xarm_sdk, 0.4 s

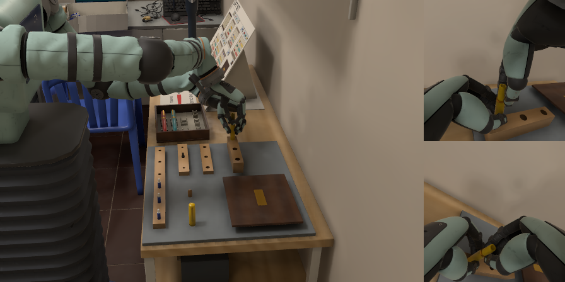R 552 42 97, -1 1 -100, 89 -45 -1, 0, tips 10 34 103, 20 48 105, 5 42 103. L 552 48 66, -1 -82 -58, -100 1 0, 6, tips 12 -31 104, 20 -48 105, 6 -51 105. Base. Camera 392 -1082 661, 8 87 -48, 100 -9 0
right.set_servo_cartesian([551.7, 41.7, 96.5, -179.4, -0.4, 63.2])
right.set_gripper_position(0)
right.move_thumb(10.3, 33.9, 102.5)
right.move_index(20.1, 47.9, 104.7)
right.move_middle(5.3, 41.8, 102.6)
left.set_servo_cartesian([551.6, 48.5, 65.8, 179.9, -54.9, -90.3])
left.set_gripper_position(63)
left.move_thumb(12.5, -30.9, 103.9)
left.move_index(19.9, -48.5, 105.0)
left.move_middle(5.9, -50.5, 105.2)
base.move(0.0, 0.0, 0.0)

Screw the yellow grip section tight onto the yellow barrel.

right.set_servo_cartesian([550.9, 42.5, 97.8, -180.2, 0.1, 47.7])
right.move_thumb(14.3, 44.9, 98.5)
right.move_index(18.0, 40.2, 102.1)
right.move_middle(5.1, 39.5, 101.3)
left.set_servo_cartesian([551.5, 48.0, 66.0, 179.9, -55.0, -90.3])
left.set_gripper_position(0)
left.move_thumb(14.9, -44.0, 98.8)
left.move_index(18.9, -41.5, 102.0)
left.move_middle(4.9, -42.5, 102.2)
